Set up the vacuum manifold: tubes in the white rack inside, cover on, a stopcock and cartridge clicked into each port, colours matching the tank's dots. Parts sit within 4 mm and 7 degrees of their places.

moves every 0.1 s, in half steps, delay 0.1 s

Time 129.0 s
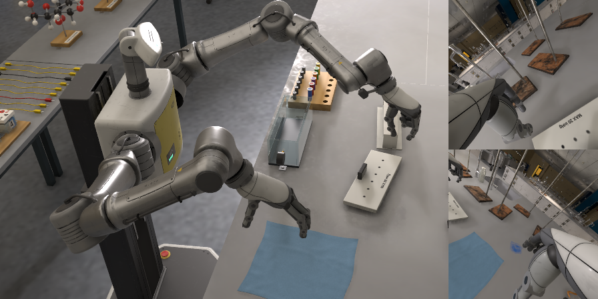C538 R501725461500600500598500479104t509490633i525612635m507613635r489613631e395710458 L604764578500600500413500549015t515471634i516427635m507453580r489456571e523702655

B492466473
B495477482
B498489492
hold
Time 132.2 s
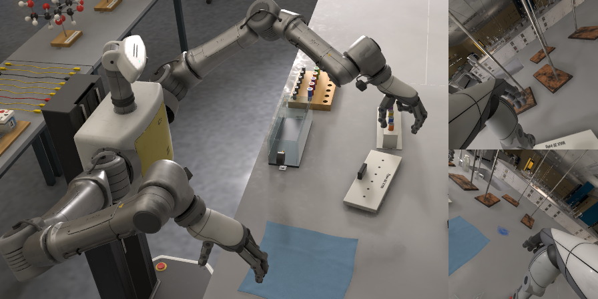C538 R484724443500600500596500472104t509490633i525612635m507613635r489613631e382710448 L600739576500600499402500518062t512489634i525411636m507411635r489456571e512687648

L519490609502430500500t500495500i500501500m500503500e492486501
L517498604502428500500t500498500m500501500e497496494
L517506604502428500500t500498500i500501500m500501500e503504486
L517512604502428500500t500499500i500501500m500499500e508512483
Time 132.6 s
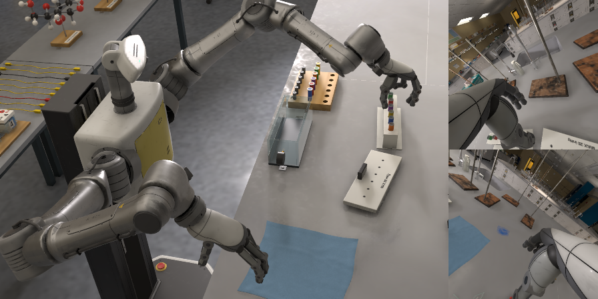C538 R484725443500600500596500472104t509490633i525612635m507613635r489613631e382710448 L604738598500600499406500467057t513486634i525412636m507413636r489456571e511685650

L519520605502430500500e514520479
L519528605502430500500
L517536604502432502500
L517548604502438502500e537562496
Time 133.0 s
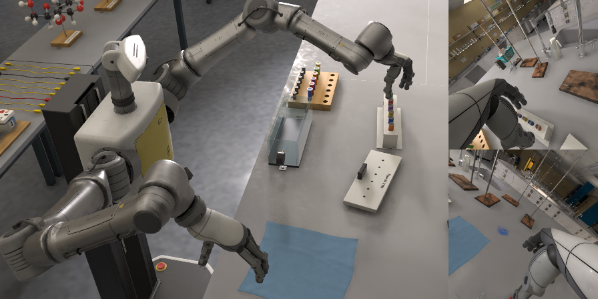C538 R484724443500600500596500472104t509490633i525612635m507613635r489613631e382710448 L608741617500600499430499429057t513486634i525412636m507413636r489456571e512687649

L518560600502444500500
L516570594502452500500
L512578580502462500500
L508588561502474500500
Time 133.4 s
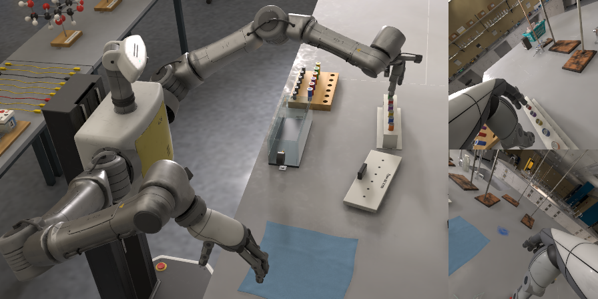C538 R485725443500600500596500472104t509490633i525612635m507613635r489613631e382710448 L612753637500600499464499407057t513485634i525413636m507413636r489456571e519699650

L504584541502484500500
L502568522
L499544510500498498500e509520495
hold
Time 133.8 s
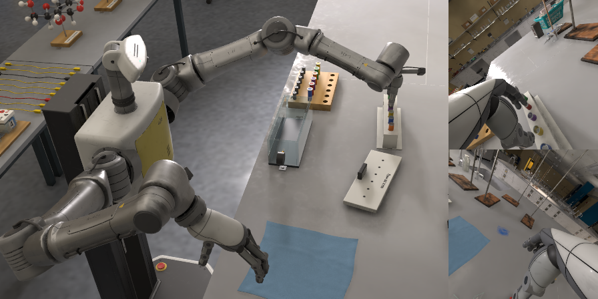C538 R485725443500600500596500472104t509490633i525612635m507613635r489613631e382710448 L614772647499600500478500403057t513485634i525413636m507413636r489456571e523709652

L496502502500500500500
hold
hold
L498498504
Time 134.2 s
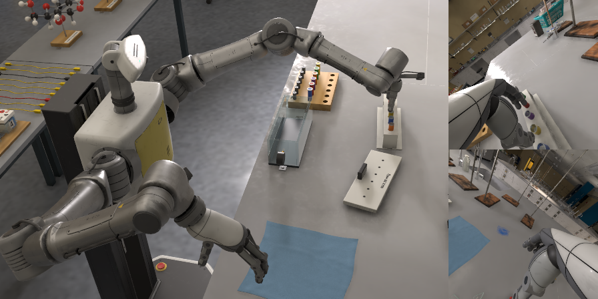C538 R484725443500600500596500472104t509490633i525612635m507613635r489613631e382710448 L613773647500600500478500402057t513485634i525413636m507413636r489456571e523709652

hold
hold
hold
hold
hold
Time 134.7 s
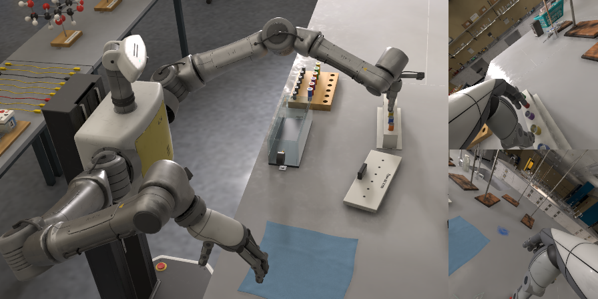C538 R485725443500600500596500472104t509490633i525612635m507613635r489613631e382710448 L613773647500600500478500402057t513485634i525413636m507413636r489456571e523708652

L498500502
hold
L498500502
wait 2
L498510500
L500522500
L500528500500498500500
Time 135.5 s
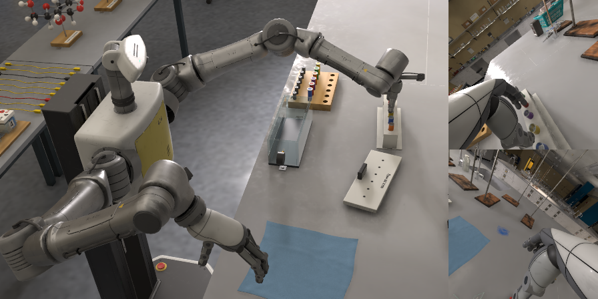C538 R484725443500600500596500472104t509490633i525612635m507613635r489613631e382710448 L614775646500600500478500402057t513485634i525413636m507413636r489456571e524710652

L498526502
L496516502
hold
Lt500501500
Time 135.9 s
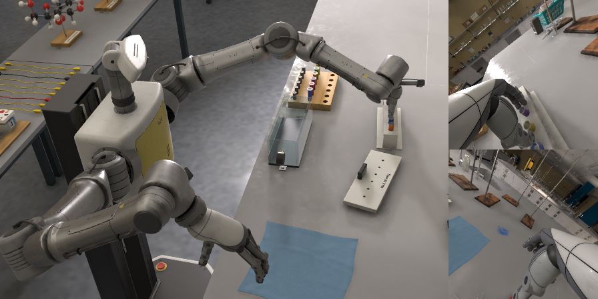C538 R484724443500600500596500472104t509490633i525612635m507613635r489613631e382710448 L614779646500600500479500402056t513484634i525413636m507413635r489456571e524712652

Lt500502500
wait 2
Lt500502500
Lt500499500i500502500m500502500
L500502502t501496500i500505500m500505500
L500504502
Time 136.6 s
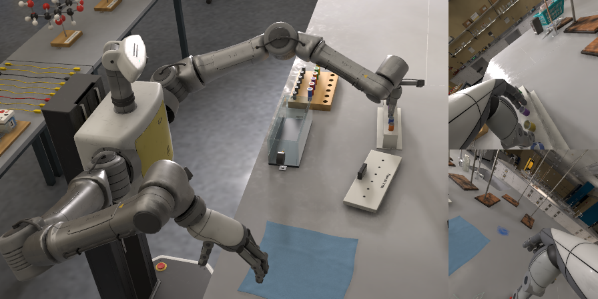C538 R484725443500600500596500472104t509490633i525612635m507613635r489613631e382710448 L614779646500600500479500402055t513484634i525414636m507414635r489456571e524712651

Lt501496500i500505500m500505500
L498502504t501496500i500506500m500505500
Li500506499m501500500
Lt501496500i500507500
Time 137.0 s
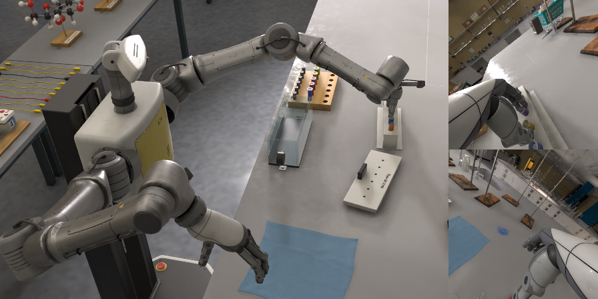C538 R485725443500600500596500472104t509490633i525612635m507613635r489613631e382710448 L614780646500600500479500402044t514480634i525420636m506419636r489456571e524712651

Lt500499500i500502500m500501500
Lt500494499i500504499m500505499r500500499
Lt501488498i499506498m500508498r500500497
L498498504t501484497i499508498m500509498
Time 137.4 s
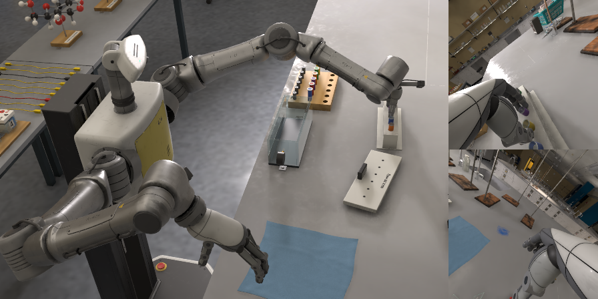C538 R485725443500600500596500472104t509490633i525612635m507613635r489613631e382710448 L614780646500600500479500402042t514479634i526422636m507420635r489456570e524712651

L498486504t501485497m500507498r500500497
L496470504t501484497i499508499m500508498r500500497
L486446501t501484497r500500497
L474428499t501484497r500499497
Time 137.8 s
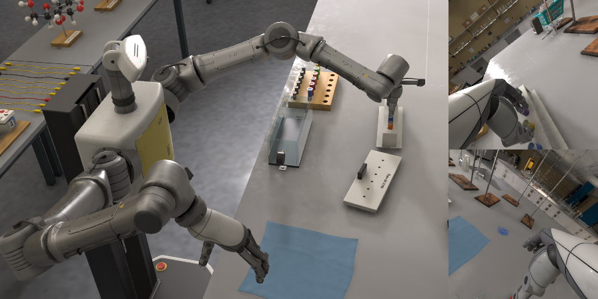C538 R485725443500600500596500472104t509490633i525612635m507613635r489613631e382710448 L614776646500600500479500402040t514478634i526424635m507421635r489456566e523709652

L456422499t501484497r500499497
L442428498500502500500t501484497r500499497
L430436497t501484497r500499497
L422442494t501484497
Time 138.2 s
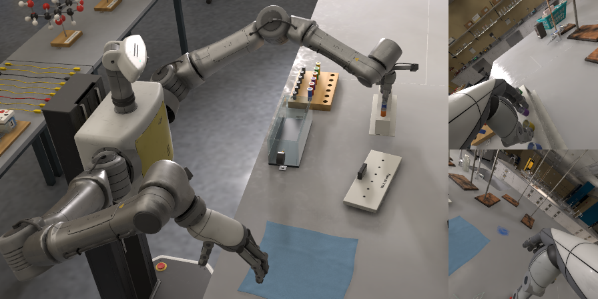C538 R484725443500600500596500472104t509490633i525612635m507613635r489613631e382710448 L606763645500600500478500402040t514478634i526424636m507421635r489455563e518699658

L418450493498502502500t501484497r500499498
L416454493t501484497r500499499
L414460493500502502500t501484497e458454534
L412464493t501484497e459456528
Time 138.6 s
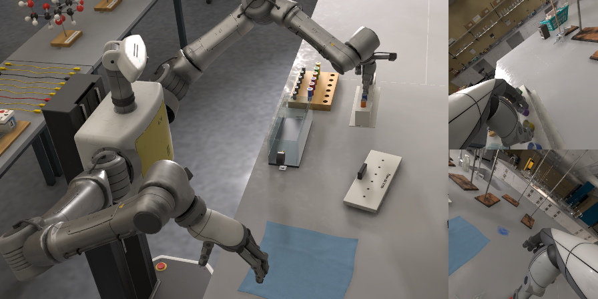C538 R485725443500600500596500472104t509490633i525612635m507613635r489613631e382710448 L587751643501600500476500403040t514478634i526424636m507421635r489454560e507684671

L410466493500502502500t501484497e459462530
L408470492500502502500t501484497
L408476492500502502500t501484497
L408478492500502502500t501484497
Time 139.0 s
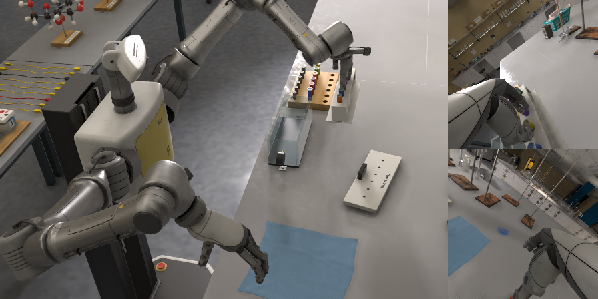C538 R484725443500600500596500472104t509490633i525612635m507613635r489613631e382710448 L568745641501600500475500403040t514478634i526424636m507421635r489454560e497676679

L406482492t501484497
L407486490500502504500t501484497e466476521
L406492492500502504500t501484497e466478517
L406500492500502502500t502484497e468482515
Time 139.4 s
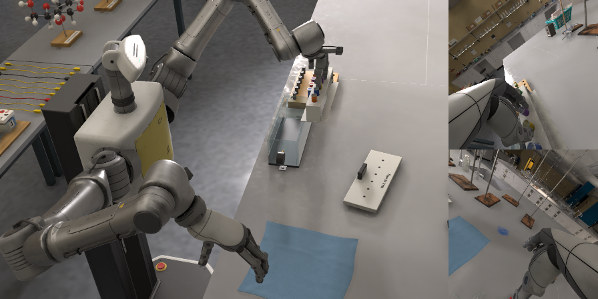C538 R485724443500600500596500472104t509490633i525612635m507613635r489613631e382710448 L549742639501600500473500404040t514478634i526424636m507421635r489454560e489671685

L410514493t502484497
L420524494t502484497
L446534496500500504500t502484497
L472536499t502484497
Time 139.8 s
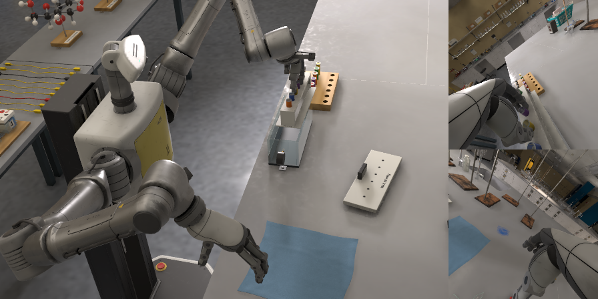C538 R484724443500600500596500472104t509490633i525612635m507613635r489613631e382710448 L531745637501600500472500404040t514478634i526424636m507421635r489454560e485670688

L488524501t502484497
L496508502t502484497
L498498502t502484497
Lt502484497
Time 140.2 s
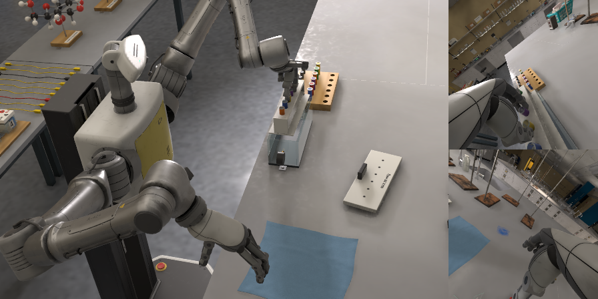C538 R485725443500600500596500472104t509490633i525612635m507613635r489613631e382710448 L529750637500600500472500404040t514478634i526424636m507421635r489454560e486670687

Lt502484497
Lt502484497
Lt502484497
Lt502484497
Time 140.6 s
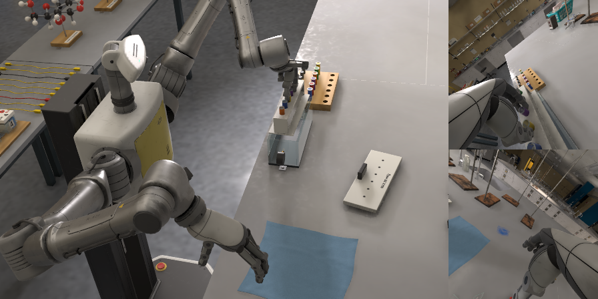C538 R485725443500600500596500472104t509490633i525612635m507613635r489613631e382710448 L529750637500600500472500404040t514478634i526424636m507421635r489454560e486670687

Lt502484497
Lt502484497
Lt502484497
Lt502484497
Lt502484497
Lt502484497
Lt502484497
Lt502484497
Lt502484497
Lt502484497
Lt502484497
Lt502484497
Lt502484497
Lt502484497
Lt502484497
Lt502484497
Lt502484497
L500500500500496502500t502484497
L504504498502492504500t502484497
L504510500502494504500t502484497
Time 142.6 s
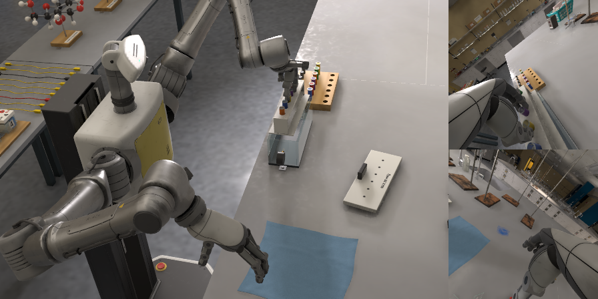C538 R484724443500600500596500472104t509490633i525612635m507613635r489613631e382710448 L530750636499600500474500403040t514478634i526424636m507421635r489454560e487670686

L500514502t502484497
L498518504t502484497
L498524504t502484497
L498538504t502484497
